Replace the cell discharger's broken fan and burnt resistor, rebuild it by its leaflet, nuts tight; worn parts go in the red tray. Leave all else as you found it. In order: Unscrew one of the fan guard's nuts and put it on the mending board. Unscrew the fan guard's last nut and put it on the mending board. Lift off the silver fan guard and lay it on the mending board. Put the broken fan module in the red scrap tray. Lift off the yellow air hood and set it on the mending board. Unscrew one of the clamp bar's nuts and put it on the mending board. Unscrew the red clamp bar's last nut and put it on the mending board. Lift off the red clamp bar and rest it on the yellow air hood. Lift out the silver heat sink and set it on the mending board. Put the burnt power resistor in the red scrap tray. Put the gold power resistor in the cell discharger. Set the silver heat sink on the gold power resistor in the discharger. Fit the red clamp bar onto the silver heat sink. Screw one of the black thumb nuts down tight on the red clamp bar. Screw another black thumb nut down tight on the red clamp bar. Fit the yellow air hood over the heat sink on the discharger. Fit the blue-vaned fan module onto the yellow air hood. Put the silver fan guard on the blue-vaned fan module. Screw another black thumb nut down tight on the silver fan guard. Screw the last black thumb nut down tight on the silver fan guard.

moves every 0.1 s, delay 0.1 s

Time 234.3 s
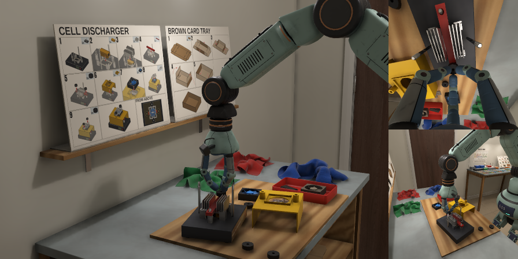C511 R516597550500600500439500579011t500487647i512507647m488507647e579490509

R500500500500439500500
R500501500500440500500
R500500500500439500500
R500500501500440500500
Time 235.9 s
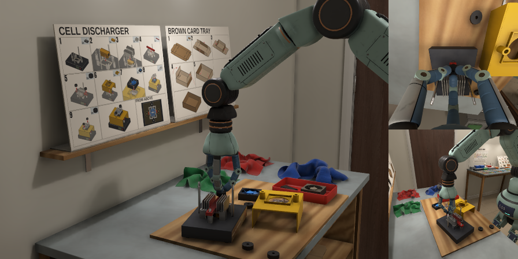C511 R516598550500600500569500427010t500487647i511507646m489506646e578491509

Ri500500501
hold
R499507500500505499500m500501501
R499507500500525499500
R499507500500548500500
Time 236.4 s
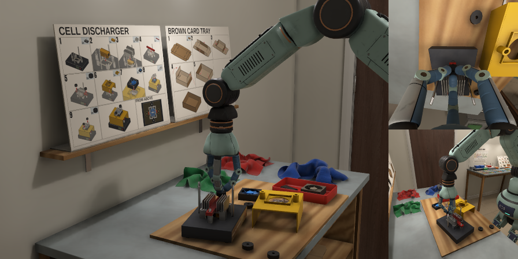C511 R516598550500600500564500423010t500487647i512506646m489506646e578491509

R500507500500559500500
R500507500500562500500i499501502m500500502
R499507500500562499500
R499507501500560499500m499500502
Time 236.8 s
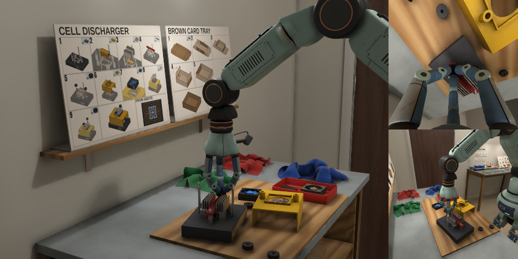C511 R516598549500600500484500401010t500487647i512505646m490507646e578491509

R500508501500561499500
R500508501500562500500i499502501
R500508501501562499500
R500508501500561499500i499503501m498501501
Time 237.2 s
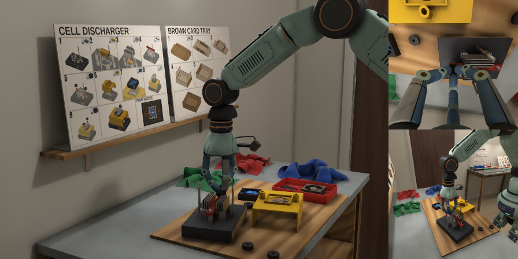C511 R516598549499600500419499441009t500487647i512505647m490506647e578490509

R500508501500561499500m497501501
R501508501500562499500
R501508501500561499500i499504501
R501508501500562499500i499504501
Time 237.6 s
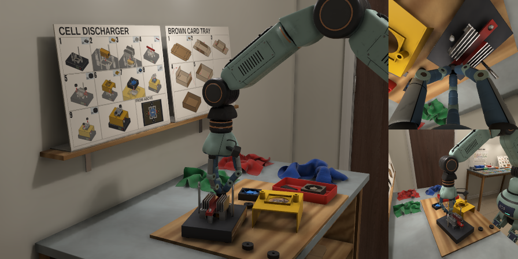C511 R516598549499600500407499537009t500487646i511505647m489506646e578490509

R501508501500561498500
R501508501500561498500i499505501m497502501
R501508501500561499500
R502508501500562499500i499506501
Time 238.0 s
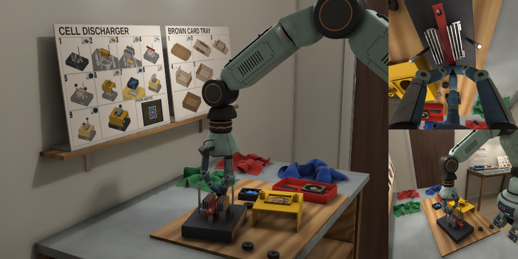C511 R516598550500600500471500596009t500487646i511505646m489506646e578491509

R502507500499561499500
R502507500499561499500m498502502
R502507500500562499500
R501507500500561499500i500506502
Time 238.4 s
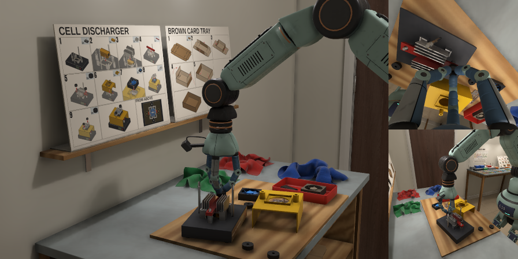C511 R516598550499600500556500583009t500487646i511506646m489506646e578491509

R501507500499561499500
R501507500499560499500i500506502
R501507500500562499500m497502502
R501507499500557499500
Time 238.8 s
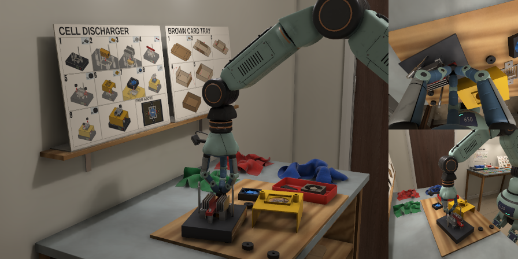C511 R516598550500600500600500508009t500487646i510506646m489507646e578491509

R501502499500537500500i501506502m498501502
R500498499500509500500
R500497499500478500500
R500498500500454500500i502500501m499500501
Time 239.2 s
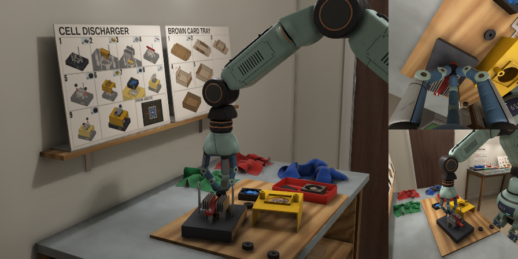C511 R516598550500600500596500472013t500487646i510511648m487508648e579490509

R500499500500442500500i501496499m501499499
R500500500499440500500i500495499
R500500500499440500500m502499498
R500500500500440501500
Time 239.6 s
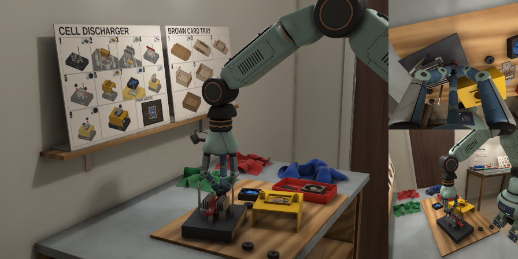C511 R516597550500600500585500553011t500487647i512508647m488507647e578490509

R500500500500440501500
R500500500500440500500
R500501500500441500500
R500501500499440500500
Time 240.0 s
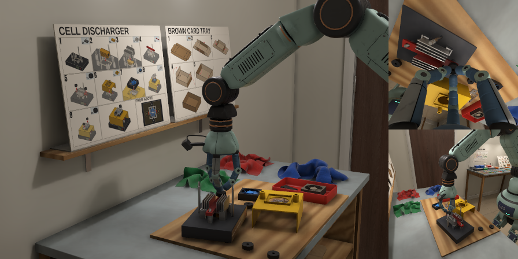C511 R516597550500600500511500599010t500487647i511507647m489506646e579490508

R500500500499441500500
R500500501500439501500
R500500500500441501500
R500500500500440500500
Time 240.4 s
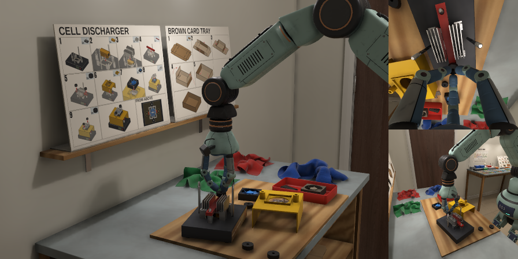C511 R516597550500600500430500571010t500487647i511507647m489506646e579490509

R500500500500440500500
R500500500500440500500
R500500500500440500500
R500500500500440500500
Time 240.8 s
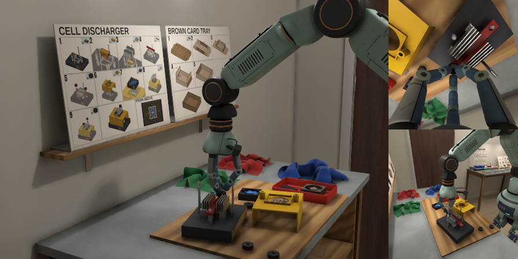C511 R516597550500600500401500490010t500487647i511507647m489506646e579490509

R500500500499440500500
R500500500499441500500
R500500500500439500500
R500500500500440501500
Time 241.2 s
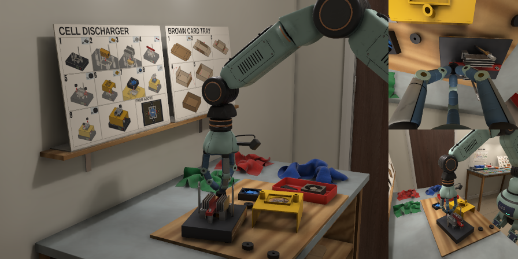C511 R516597550500600499446500416010t500487647i511507647m489506646e578490509

R500500500500440501500
R501500500500441500500
R500500500500441500500
R500501500500444501500
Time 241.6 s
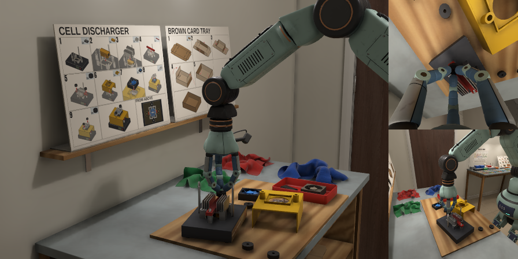C511 R516597550500600500532500405010t500487647i511507647m489506646e578490509

R500506500500465501500
R500510500500487500500
R500508500
hold
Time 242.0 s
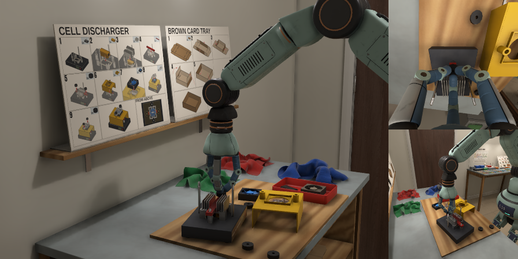C511 R516598550500600500569500427009t500487647i510506646m489506646e578491509

Ri501500501m500501501
Ri502500501
R499507500500505500500
R499507500500525500500
R500507500500547500500m499501502
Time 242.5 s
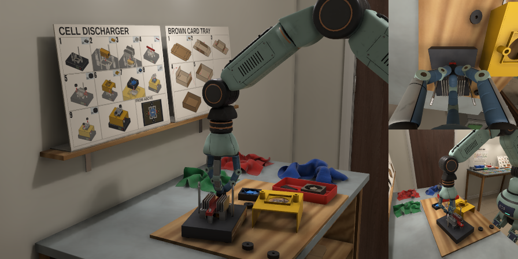C511 R516598550500600500563500422009t500487646i511506646m490506646e578491509

R500507500500558500500i501501502
R500507500500562499500
R500507501500562499500i501502502m497501502
R500507501500562499500
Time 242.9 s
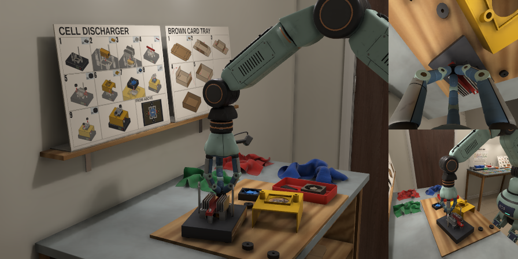C511 R516598549500600500484500401009t500487646i511505646m490506646e578491509

R500507501500561499500
R500507501500560499500m496500502
R500507501500562499500i501502502
R500507501500562499500
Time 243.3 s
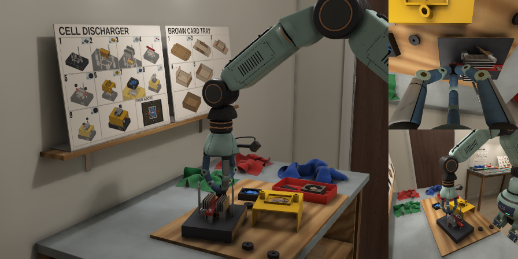C511 R516598549500600500414500450009t500487646i511506646m491507646e578491509

R500507501500562499500i501503502m495501502
R500507501500562499500m495501503
R501507501501561499500
R501507501501562499500i502504502m494501503
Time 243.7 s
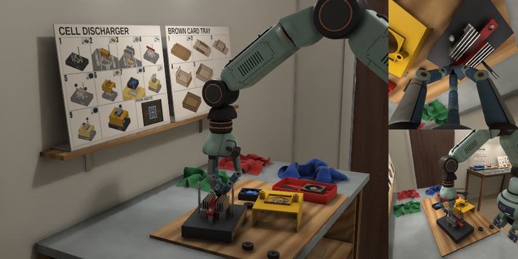C511 R516598549499600500407500537008t500487646i511505646m490506646e578491509

R501507501500562499500i501505502m494502503
R501507501499561499500m493502503
R501507501499561499500
R501507500500561499500i502506502
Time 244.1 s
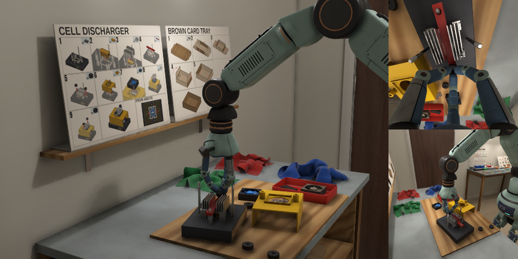C511 R516598550499600500471500596008t500487647i511505646m490506646e578491509

R501507500500561499500m493503503
R501507500500561499500
R501507500500561499500i502506503m492503503
R501507500500561499500i502507503
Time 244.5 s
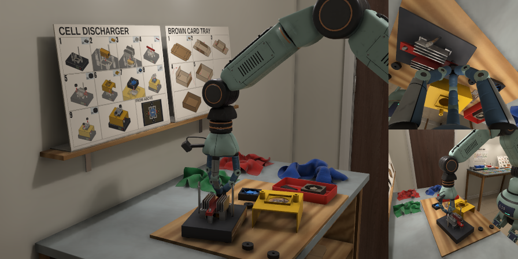C511 R516598550500600501556500583008t500487647i510505646m490506646e578491509

R501507500499562500500i503507503
R501507500499562500500
R501507499500562499500
R501506499500557499500i505507503
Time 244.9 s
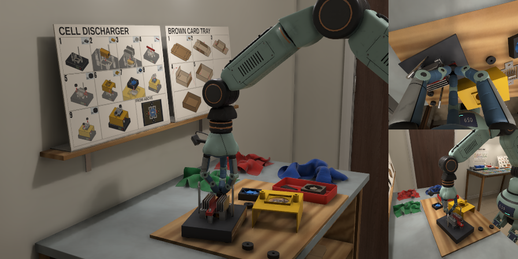C511 R516598550499600500600501507009t500487647i509506646m489507646e578491509

R501502499500535499500
R501498499499510499500
R500497499499479500500
R500498500500454501500i500497499m501500500
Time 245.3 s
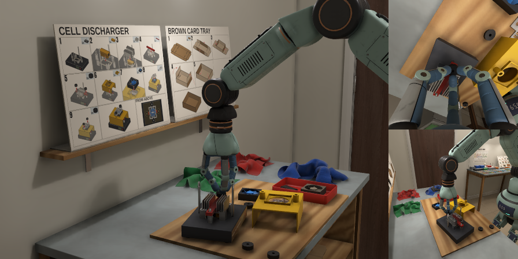C511 R516598550500600500595500468015t500487647i513511648m485508648e578491509

R500499500500442501500i498495498m505498498
R500500500500440500500i497495498
R500500500500439500500m504499498
R500500500500441500500i499498499
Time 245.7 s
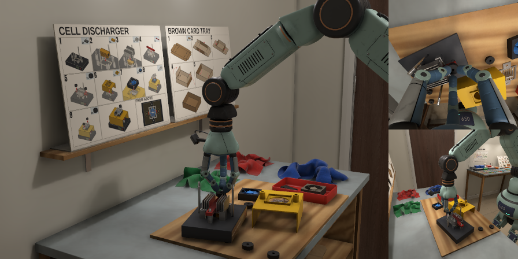C511 R516597550500600500590500544013t500487647i512508647m487507647e579490509

R500500500499441501500
R500500500499441501500
R500500500500440500500
R500500500500439500500
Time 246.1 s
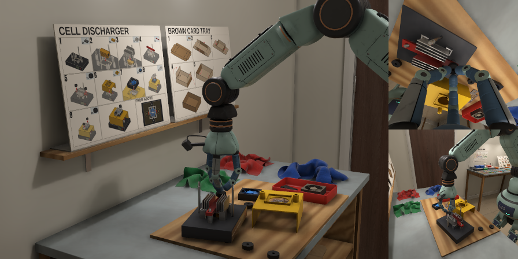C511 R516597550500600500512500599010t500487647i511506646m489507646e579490509

R500501500500440500500
R500501500499441500500
R500500500499441500500
R500500500500441501500
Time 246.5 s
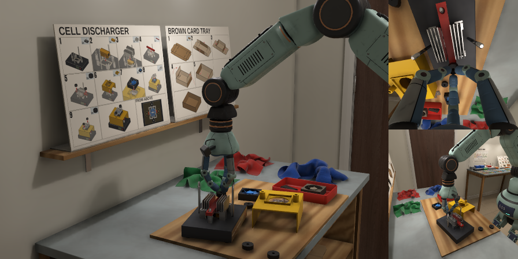C511 R516598550500600500438500578010t500487647i511506646m489507646e578490509

R500500500500440501500
R500500500500440500500
R500500500500440500500
R500500500500439500500
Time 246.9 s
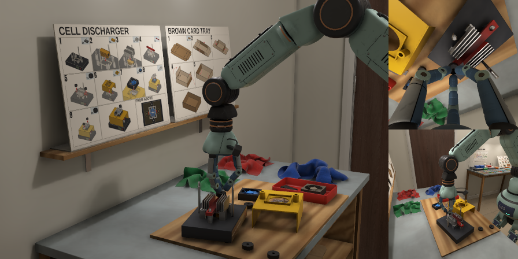C511 R516597550500600500400500490010t500487647i511506646m489507646e579490509

R500500500500440500500
R500500500500440500500
R500500500499440500500
R500500500499440500500
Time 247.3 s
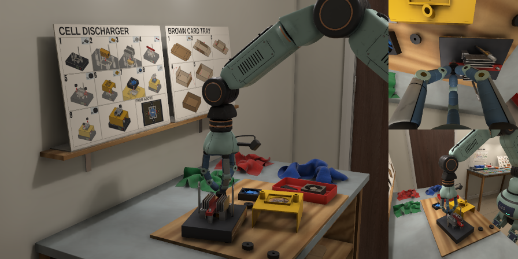C511 R516597550500600500446500416010t500487647i511506646m489507646e578490509

R500501500500441501500
R500500500500439501500
R500500500500440500500
R500501500500445500500
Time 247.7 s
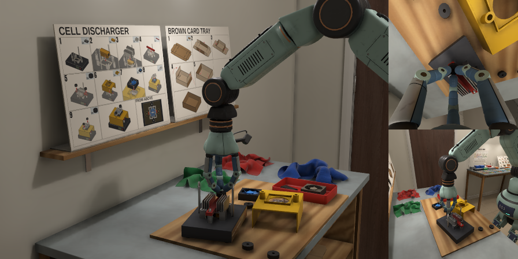C511 R516597550500600500522500402010t500487647i511506646m489507646e579490509

R500505500500465501500
R500509500500488501500
R500508500500498500500
hold
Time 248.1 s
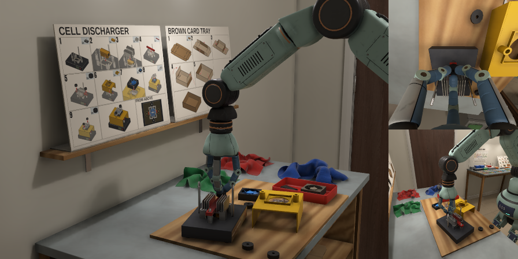C511 R516599550499600500568500427010t500487647i511506646m489507646e578491509

Ri500501501m500500501
hold
R500507500500504500500
R500507501500525500500i500501502m500500502
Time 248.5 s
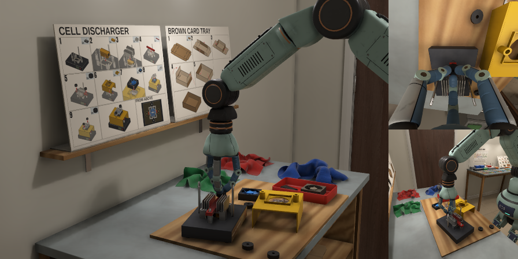C511 R516599549500600500568500427010t500487647i511506646m489506646e578491509

R500507501500548499500i500502502
R500507500500559499500
R500508500500560499500
R500508501500561499500
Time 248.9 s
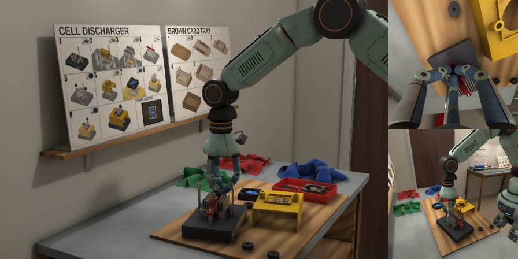C511 R516598549500600500518500402009t500487646i511505646m490506646e578491509

R500508501500562499500i500503501
R500508501500562499500m498500501
R501508500500562499500i500504501
R501508500500561499500
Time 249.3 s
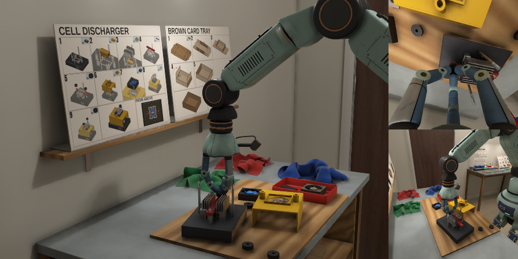C511 R516598550499600500435499424009t500487646i512505646m490506646e578491509

R500508500500562499500
R500508500500562499500m497501502
R501508500500561499500i499505502
R501508500499561499500
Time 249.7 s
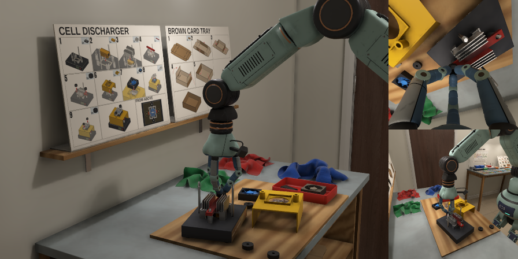C511 R516599550499600500401499515009t500487647i512505646m490506646e578491509

R501508500499561499500i499506502
R501509501499561498500m497501502
R501509501499561498500i500507502
R501509500500561499500m496501502
